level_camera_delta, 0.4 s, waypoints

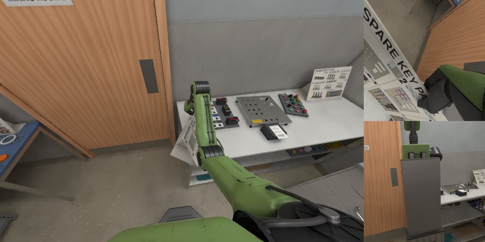R 85 522 503, 50 83 25, -86 44 25, 0, tips 17 39 124, 25 52 126, 8 50 125, -10 43 56. Base. Camera 820, 0 76 65, 100 0 0

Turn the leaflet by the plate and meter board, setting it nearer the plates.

R498499516498471490500t499525489i496489495m497489494r500500500 B500500500
